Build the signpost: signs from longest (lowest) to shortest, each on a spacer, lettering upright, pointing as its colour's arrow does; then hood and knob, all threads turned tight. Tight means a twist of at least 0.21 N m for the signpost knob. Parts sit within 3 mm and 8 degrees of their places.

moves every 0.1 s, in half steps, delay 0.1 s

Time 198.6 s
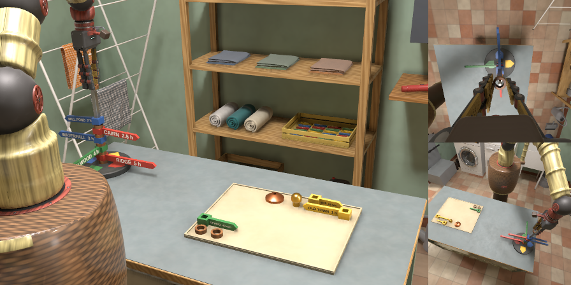C523 R392620671500600500542500591031e396518569

R499500497
R499504497
R499508497
R502508497
R502508497
R502506497
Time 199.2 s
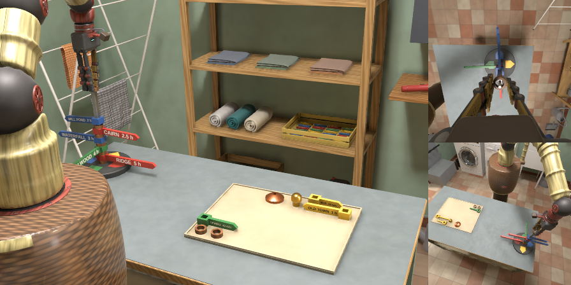C523 R391622671500600500542500591031e395519570

hold
hold
hold
R502504497
R502516497
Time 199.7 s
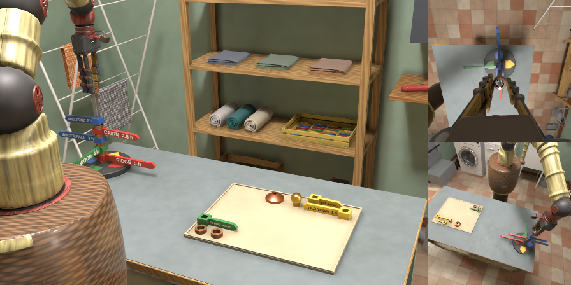C523 R391623671500600500542500591031e395519570

R502540497
R502560497
R503576495
R502578497
R503566495
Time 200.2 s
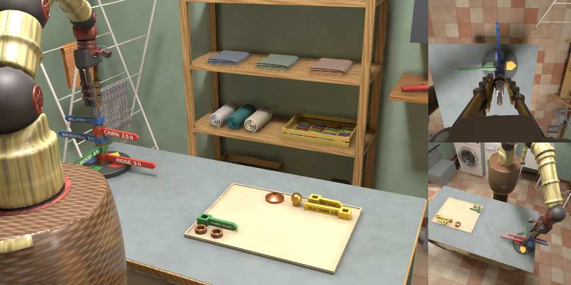C523 R391637671500600500542500591031e395525573

R500546496
R500522496
R500508496
R502500497
hold
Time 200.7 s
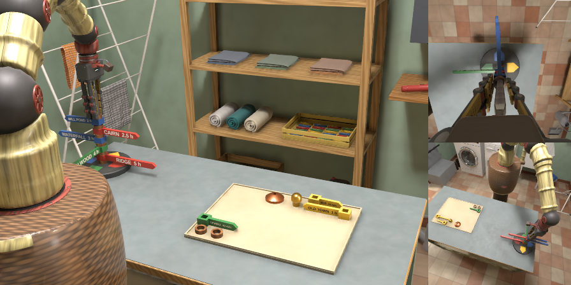C523 R391647671500600500542500591031e395531575

hold
hold
hold
R502496497500500500515
hold
hold
